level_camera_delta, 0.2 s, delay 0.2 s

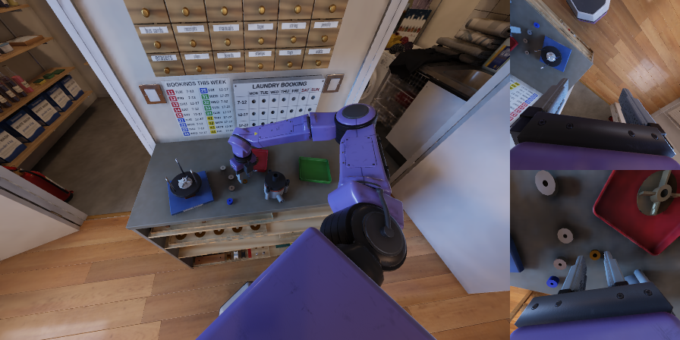R -45 594 451, 0 100 0, 80 0 60, 34. L -445 146 189, 0 100 0, -77 0 -64, 94. Base. Head -40 50. Camera 630, 0 77 64, 100 0 0

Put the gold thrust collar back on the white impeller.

R500522500 L500500500 B500500500 E500500
